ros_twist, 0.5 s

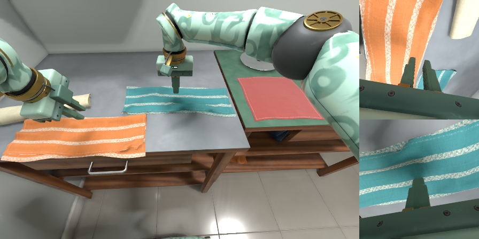R 645 -13 829, 0 -1 -100, 8 100 -1, 0. L 515 273 865, 30 -10 -95, 95 2 30, 16. Base. Head -3 52. Camera 231 -4 1177, 61 -3 -79, -5 -100 0

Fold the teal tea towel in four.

right_twist: {linear: {x: -0.002, y: -0.001, z: -0.032}, angular: {x: 0.00, y: 0.00, z: 0.00}}
right_gripper: {position: 0.049}
left_twist: {linear: {x: -0.001, y: 0.001, z: 0.001}, angular: {x: 0.00, y: 0.00, z: 0.00}}
left_gripper: {position: 0.016}
cmd_vel: {linear: {x: 0.000, y: 0.000}, angular: {z: 0.000}}
head: {pan: 0.00, tilt: 0.00}
